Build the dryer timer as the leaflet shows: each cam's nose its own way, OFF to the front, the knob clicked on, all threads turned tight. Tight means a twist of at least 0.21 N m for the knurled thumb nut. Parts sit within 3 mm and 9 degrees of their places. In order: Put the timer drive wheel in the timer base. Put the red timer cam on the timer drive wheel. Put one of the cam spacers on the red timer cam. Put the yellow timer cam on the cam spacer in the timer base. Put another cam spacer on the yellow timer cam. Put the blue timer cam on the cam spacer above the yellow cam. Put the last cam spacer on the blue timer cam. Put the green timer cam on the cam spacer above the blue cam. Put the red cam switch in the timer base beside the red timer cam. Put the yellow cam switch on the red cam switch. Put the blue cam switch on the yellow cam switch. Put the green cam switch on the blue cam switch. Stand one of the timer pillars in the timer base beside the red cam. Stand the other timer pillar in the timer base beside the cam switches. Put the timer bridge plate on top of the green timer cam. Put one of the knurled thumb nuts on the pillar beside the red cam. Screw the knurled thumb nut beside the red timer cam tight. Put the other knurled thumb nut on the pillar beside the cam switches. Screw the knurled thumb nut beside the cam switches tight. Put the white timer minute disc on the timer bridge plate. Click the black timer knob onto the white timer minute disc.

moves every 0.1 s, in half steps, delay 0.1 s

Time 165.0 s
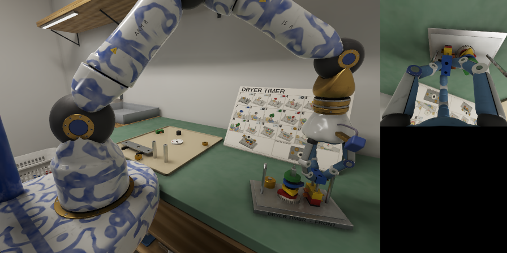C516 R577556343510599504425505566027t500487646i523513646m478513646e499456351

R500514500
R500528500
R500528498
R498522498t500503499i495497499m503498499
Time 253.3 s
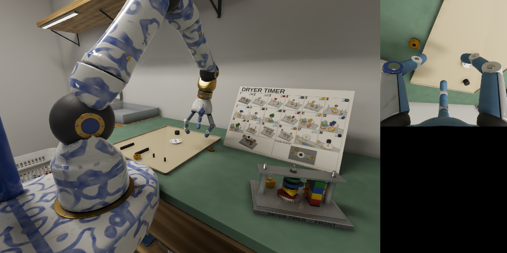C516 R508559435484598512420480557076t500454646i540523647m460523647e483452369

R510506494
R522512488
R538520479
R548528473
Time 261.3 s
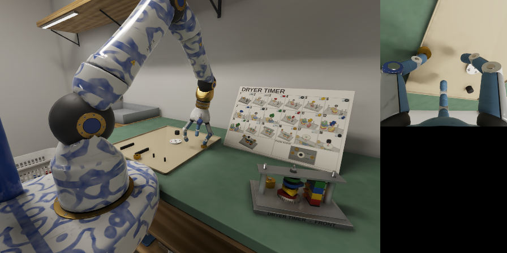C516 R507569438484598511420481556076t500454646i540523647m460523647e486457375

R480506512
R482506512t500499501
R486500510
R490496506
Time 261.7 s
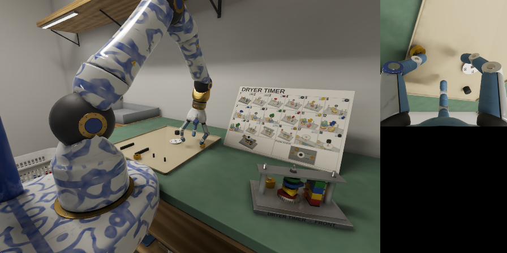C516 R502571441484598511420481557077t500453647i540523647m460523647e484457377

R496492502
R500486500
R500480500
R500480500
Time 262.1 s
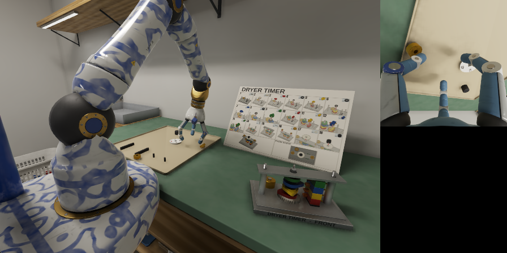C516 R502568441484598511420480556077t500453647i540523647m460523647e483456376

R500484500
R500490500
hold
hold
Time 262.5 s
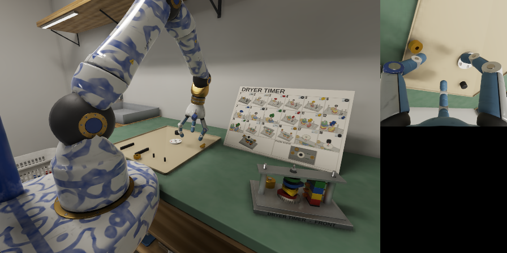C516 R502565441484598511420480556077t500453647i540523647m460523647e483455375

hold
R506506494
R510512490
R514512488
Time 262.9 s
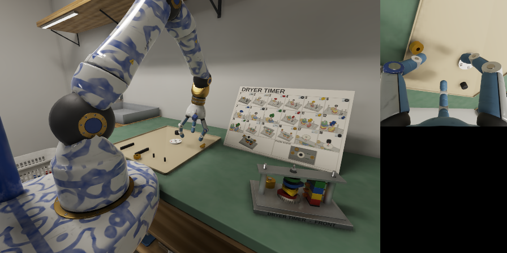C516 R502566440484598511420480557077t500453647i540523647m460523647e483455375

R516510488
R514508488
R512506490
R510496492
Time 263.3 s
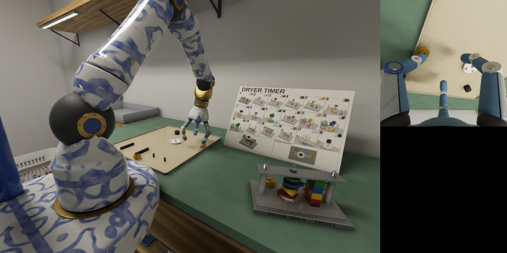C516 R506569438483598511420480556077t500453647i540523647m460523647e485456374

R508488494
R506482496
R504478498
hold
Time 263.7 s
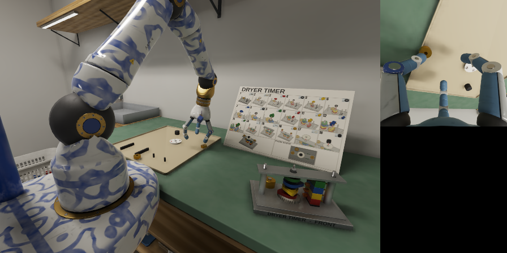C516 R507565437484598511420480556077t500453647i540523647m460523647e485455373

R500496500
hold
hold
R510504492
R520508486
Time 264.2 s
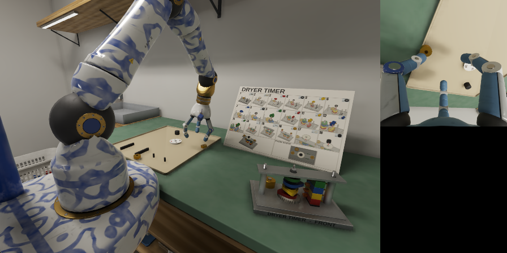C516 R507565437484598511420480556077t500453647i540523647m460523647e485455372

R524518482
R520524486
R508524494
R498520502
